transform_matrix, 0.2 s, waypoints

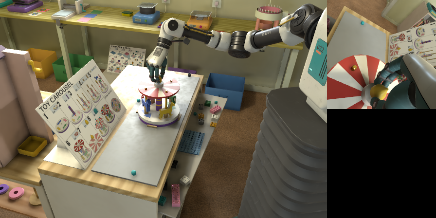R 468 -477 1009, 0 -1 -100, 66 75 -1, 21, tips 15 28 124, 24 63 125, 6 64 126, -10 43 56, -22 41 51. Base. Camera 601 655 1652, -11 -81 -58, -99 13 0
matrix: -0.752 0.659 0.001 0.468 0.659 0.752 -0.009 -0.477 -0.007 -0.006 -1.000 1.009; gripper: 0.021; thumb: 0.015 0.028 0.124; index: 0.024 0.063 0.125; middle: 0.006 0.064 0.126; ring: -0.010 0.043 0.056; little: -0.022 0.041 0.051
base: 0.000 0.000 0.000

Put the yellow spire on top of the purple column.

matrix: -0.442 0.897 0.004 0.468 0.897 0.442 -0.003 -0.477 -0.004 0.002 -1.000 1.008; gripper: 0.006; thumb: 0.015 0.038 0.121; index: 0.023 0.056 0.123; middle: 0.006 0.057 0.123; ring: -0.011 0.042 0.056; little: -0.021 0.041 0.051
